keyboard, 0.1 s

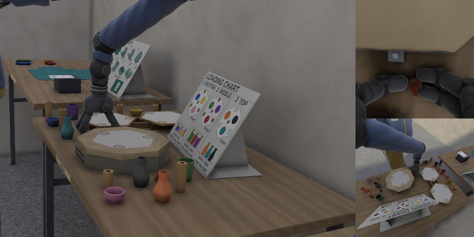R -264 505 1565, -2 100 -1, -90 -2 -43, 14, tips 0 -22 158, 15 11 160, -15 18 160. Base. Camera 507, 2 25 97, 100 -7 0

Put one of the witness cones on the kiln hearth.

> x14 thumb 0 -1 1 index 0 -1 1
